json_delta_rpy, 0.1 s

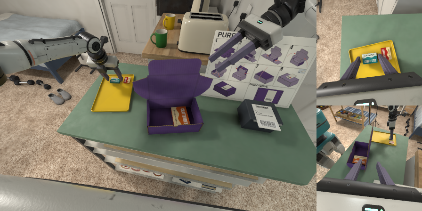R 573 -145 233, -21 67 -71, 97 24 -5, 55. L 672 330 27, 34 1 -94, 6 -100 1, 68. Base. Head 8 52. Camera 145 10 501, 61 8 -79, 13 -99 0

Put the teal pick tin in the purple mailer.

{"left": {"position": {"x": -0.2, "y": 0.2, "z": -1.0}}}
